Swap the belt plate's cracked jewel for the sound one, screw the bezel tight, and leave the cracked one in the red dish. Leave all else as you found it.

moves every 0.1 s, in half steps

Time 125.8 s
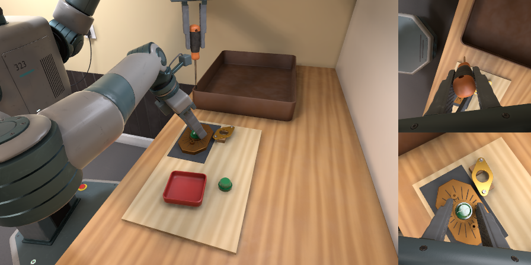C536 R498605398539588525554500416044e451545298 L496554437500600500598500520033e440472500

R498500500500500500497
R498498500500500500497
R498498500500500500497
R498498500500500500497
R498498502500500500497
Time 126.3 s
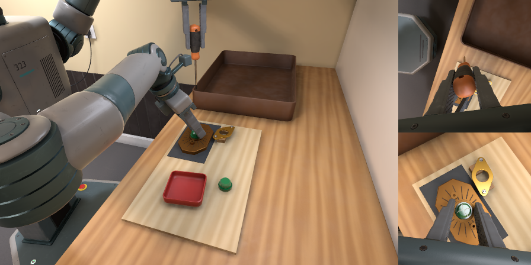C536 R498605397539588525554500416036e451545298 L496554437500600500598500520033e440472500

R498498502500500500497
R498498502500500500497
R498498500500500498497
R498498500500500498497
R498498500500500500497
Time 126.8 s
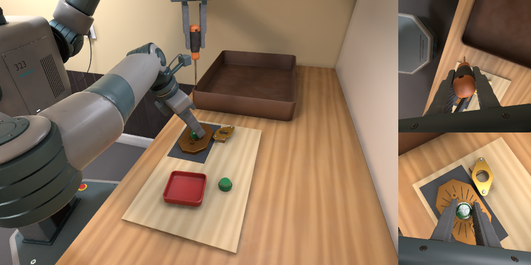C536 R498605398540588526554500416029e451546298 L496554437500600500598500520033e440472500

R498498500500500500497
R500498500500500500497
R500498502500500500497
hold
R498498502500500500497
hold
R498498500500500500497
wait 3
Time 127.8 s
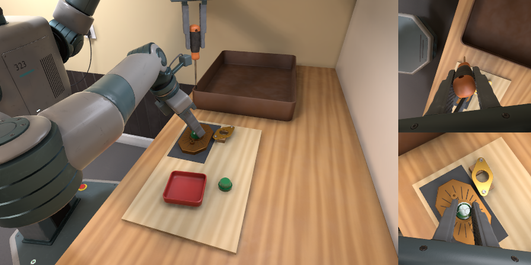C536 R498605398539588526554500416027e451546298 L496554437500600500598500520033e440472500

R498488500e500488502
R498474500
R498452498500506500500
R497440490500510500500
R494444455500518500500
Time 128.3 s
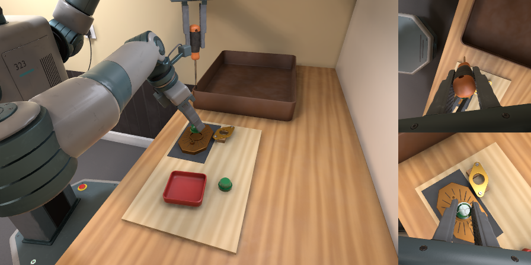C536 R498597397540588524551500414027e450541298 L496554437500600500598500520033e440472500

R490462413500522500500
R487480378500526500500e435492422
R482494362500526500500e422504411
R483502360498526500500e416510408
R483504360498526500500e412516412
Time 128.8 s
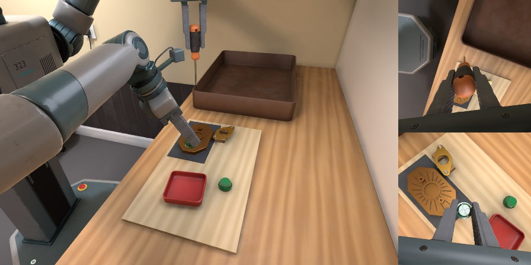C536 R496594371544588517535500406027e437539283 L496554437500600500598500520033e440472500

R482506364498526500500e411516420
R484504370500524500500e414516432
R486504392500520500500e426510447
R489502421498516502500
R494500455
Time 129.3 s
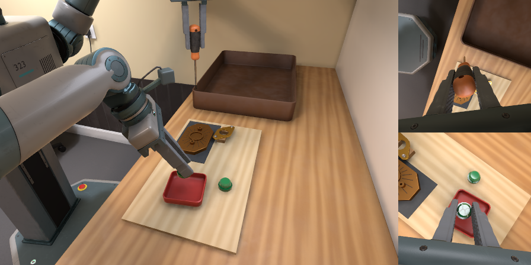C536 R493596348546588510520500402027e420542269 L496554437500600500598500520033e440472500

R498498480498504500500
hold
hold
hold
hold
R498514502
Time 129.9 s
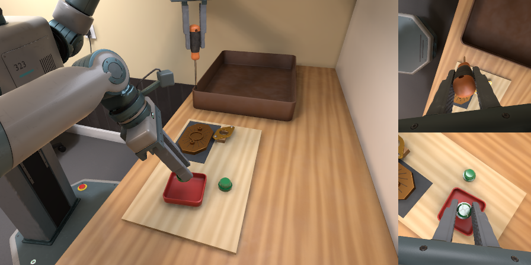C536 R493596346546588509520500402027e418542268 L496554437500600500598500520033e440472500

R500530504
R500546504
R500550504
R500546502
R498534502
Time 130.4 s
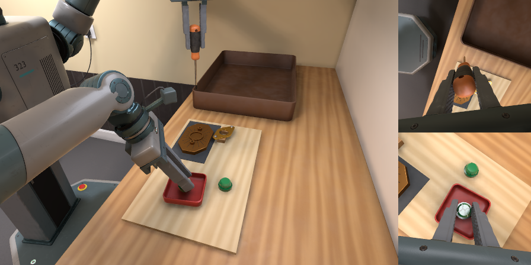C536 R493605347546588509520500402027e419547268 L496554437500600500598500520033e440472500

R498520502
hold
hold
R498498502500500500513
hold
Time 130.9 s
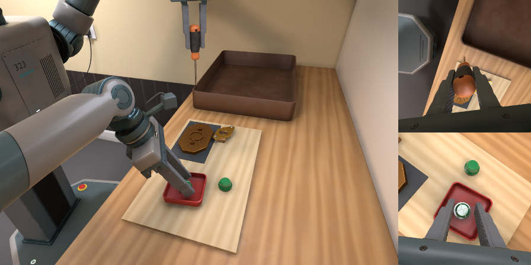C536 R493607347546588509519500402040e419548268 L496554437500600500598500520033e440472500

hold
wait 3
R500478502500498500500
R504458502500498500522
R532444507500496498500
R563446512500496496534e534472525
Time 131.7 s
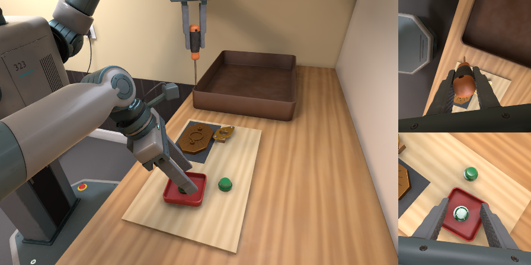C536 R496601347546588510521500402077e419546268 L496554437500600500598500520033e440472500

R595464515500496496500
R609484516500496496512
R597496513
R575500511
R544500506
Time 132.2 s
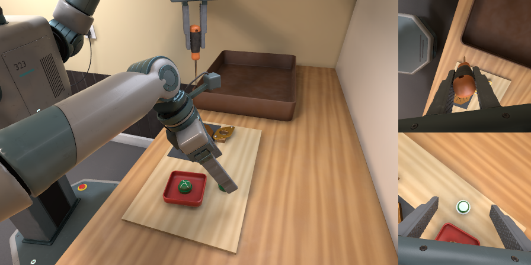C536 R515599349547588511523500403100e429544275 L497554437500600500598500520033e440472500

hold
hold
hold
hold
R500504502500500500497
R500512502
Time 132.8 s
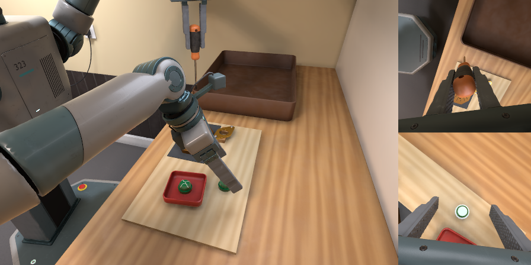C536 R517599349548587511523500403097e431545276 L496554437500600500598500520033e440472500

R500524502500498500497
R500530504
R498532504500500498497
R498528504
R498524502500500500497
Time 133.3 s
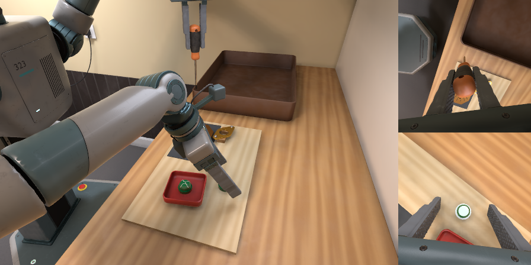C536 R517605350548587512523500403091e431548276 L496554437500600500598500520033e440472500

R498522502
R498516502500500500497
Re502498502
R498500502500500500497 Le501500492
hold
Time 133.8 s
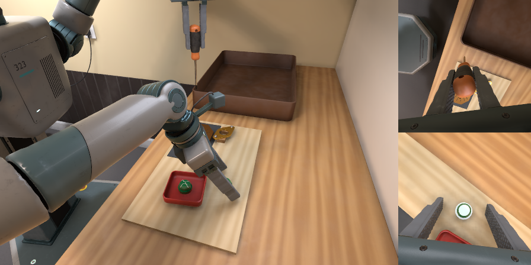C536 R517608350548587512523500403082e431549276 L496554437500600500598500520033e440472500

R498496502500500500497
hold
R500498502500500500497
hold
R498498502500500500497
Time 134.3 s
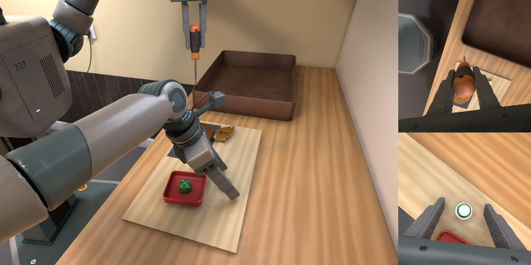C536 R517608350548587512523500403076e431548276 L496554437500600500598500520033e440472500

hold
R498498500500500498497
hold
R498498500500500500497
R498496502
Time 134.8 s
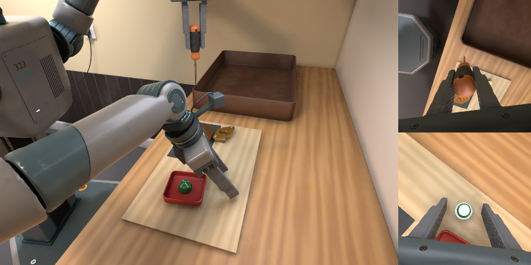C536 R517608350548587512524500403067e431549276 L496554437500600500598500520033e440472500

R498496502500500500497
hold
R498498502500500500497
hold
R498498502498500500497
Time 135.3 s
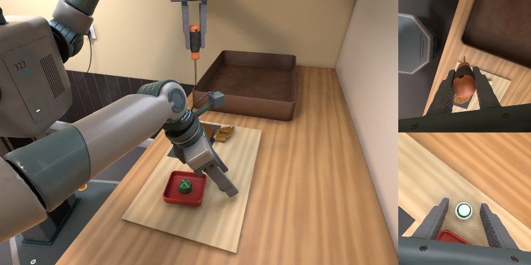C536 R517608350548587512523500403061e431549276 L496554437500600500598500520033e440472500

hold
R498498502500500500497
hold
R500498500500500500497
hold
